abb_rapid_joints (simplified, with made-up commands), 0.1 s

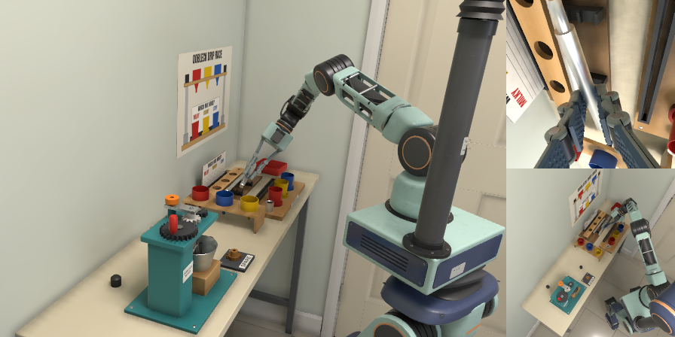R joints 3 68 -26 59 -116 -78 -3, 675 -4 78, 7 61 -79, -63 -58 -51, 15. Torso joints 366. Camera -479 879 621, 74 -57 -34, -59 -81 7
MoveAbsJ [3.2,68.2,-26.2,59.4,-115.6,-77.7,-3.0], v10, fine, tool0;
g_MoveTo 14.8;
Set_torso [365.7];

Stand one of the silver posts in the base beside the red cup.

MoveAbsJ [2.1,63.0,-25.5,68.2,-115.5,-74.0,-15.6], v400, fine, tool0;
g_MoveTo 0.3;
